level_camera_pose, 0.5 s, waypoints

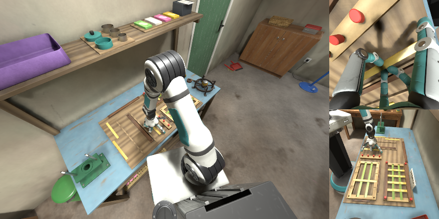R -95 838 426, 0 100 0, -73 0 -68, 16, tips 0 -16 133, 102 -33 138, 9 13 132, -9 13 132, -103 -33 138. Base. Camera 881, 0 81 58, 100 0 0
R476710356500600500427500432016t500500500i500500500m500500500r500500500l500500500 B500500500

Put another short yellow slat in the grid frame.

R479706359500600500427500432013t500501499i499500500m500499500r500499500
